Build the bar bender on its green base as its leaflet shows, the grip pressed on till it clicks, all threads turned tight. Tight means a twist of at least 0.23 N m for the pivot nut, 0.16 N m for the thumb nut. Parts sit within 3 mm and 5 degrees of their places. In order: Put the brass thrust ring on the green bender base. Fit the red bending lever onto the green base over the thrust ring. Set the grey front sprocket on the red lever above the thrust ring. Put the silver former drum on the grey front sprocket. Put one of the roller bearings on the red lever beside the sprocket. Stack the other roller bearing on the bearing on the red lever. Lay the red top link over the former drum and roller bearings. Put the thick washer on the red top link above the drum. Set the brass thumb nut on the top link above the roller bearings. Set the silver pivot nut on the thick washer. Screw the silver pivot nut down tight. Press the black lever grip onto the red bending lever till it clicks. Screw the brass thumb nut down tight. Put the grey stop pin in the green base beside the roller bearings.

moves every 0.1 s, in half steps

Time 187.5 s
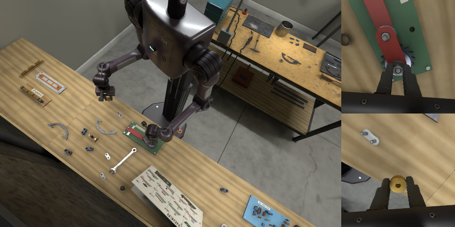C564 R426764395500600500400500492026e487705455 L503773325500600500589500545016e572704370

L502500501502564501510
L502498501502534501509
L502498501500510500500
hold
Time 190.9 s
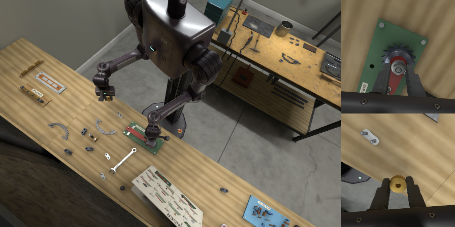C564 R426764395500600500400500492026e487705455 L503773325500600500473500404025e563704383

L504498500500500500500
hold
L504498502500508500500
L504498502500550500500
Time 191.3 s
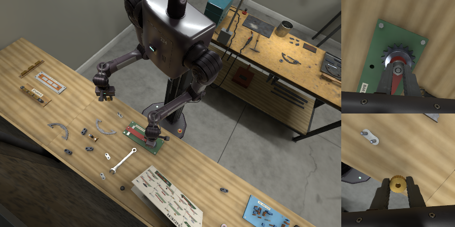C564 R426764395500600500400500492026e487705455 L503773325500600500471500404016e563704383

L502498501500594500500
L502498501500612500500
L502498501500616500500
L502498501500618500500
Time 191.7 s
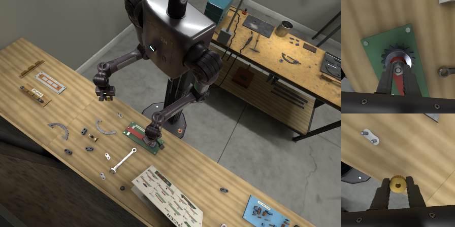C564 R427764395500600500400500492026e487705455 L503773325500600500412500452016e568703382

L502498501500618500500
L502498501500618500500
L502498501502616501500
L502498501502614501500
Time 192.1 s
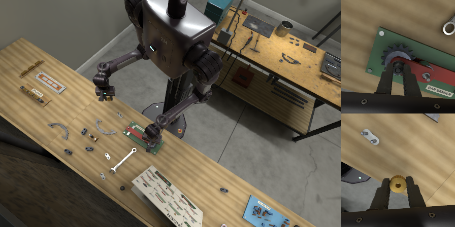C564 R426764395500600500400500492026e487705455 L503773325500600500408500538016e571702381

L502498501500614500500
L500498500500616500500
L500498500500616500500
L500498500500616500500
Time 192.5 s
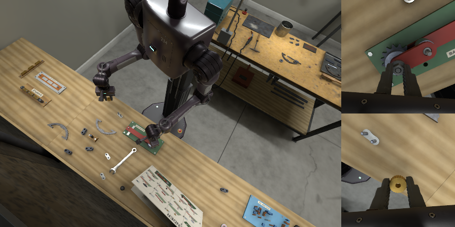C564 R426764395500600500400500492026e487705455 L503773325500600500471500596016e573703379

L500498500502614501500
L499498502502614501500e493504472
L499498502500616500500
L499498502500616500500
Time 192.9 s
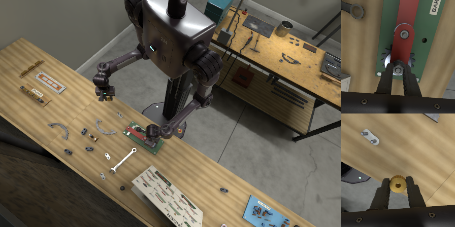C564 R426764395500600500400500492026e487705456 L503773324500600500555500583016e572703373

L501498503500610500500
L501498503500590500500
L501498503502566501510
L501498503502534501509
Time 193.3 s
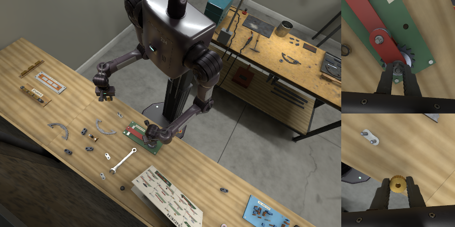C564 R426764395500600500400500492026e487705456 L503773324500600500596500529016e572703366

L501498503500510500500
hold
hold
hold
